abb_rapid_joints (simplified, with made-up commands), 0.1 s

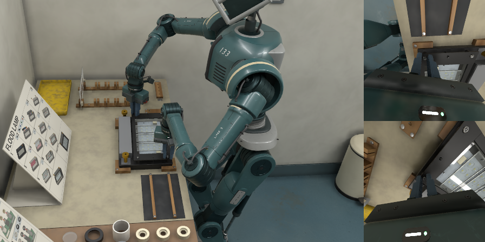R joints 71 47 -98 104 71 -72 -168, 417 -201 65, 1 0 -100, -77 64 -1, 12. L joints 44 34 -79 121 -130 96 157, 298 92 64, 1 1 -100, 97 -26 0, 15. Torso joints 452. Base. Camera 461 1297 1124, -14 -80 -59, -99 12 7
T_ROB_R: MoveAbsJ [70.8,47.0,-98.0,104.5,70.6,-72.0,-168.5], v10, fine, tool0;
T_ROB_R: g_MoveTo 12.2;
T_ROB_L: MoveAbsJ [44.5,33.8,-79.3,121.5,-130.5,95.5,157.0], v10, fine, tool0;
T_ROB_L: g_MoveTo 15.1;
Set_torso [452.2];
Set_base [0.0,0.0,0.0];

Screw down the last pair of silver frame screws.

T_ROB_R: g_MoveTo 0.0;
T_ROB_L: g_MoveTo 0.0;
Set_base [-0.1,0.0,0.0];
